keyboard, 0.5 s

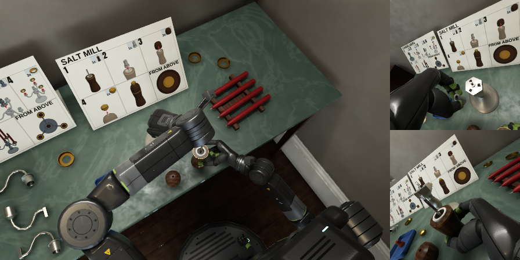R 74 994 351, -93 34 -17, -18 0 98, 38, tips 15 20 124, 23 72 125, 6 74 125, -10 43 56, -22 42 51. L -38 799 365, 5 99 9, 87 0 -50, 7, tips 14 -33 124, 25 -55 126, 7 -55 125, -10 -42 58, -22 -42 52. Base. Camera 1055, 5 91 41, 100 -6 0

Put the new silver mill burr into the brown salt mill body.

R> d1 x14 L> d92 f20 s15 x7 thumb 2 0 0 ring 0 -1 -1
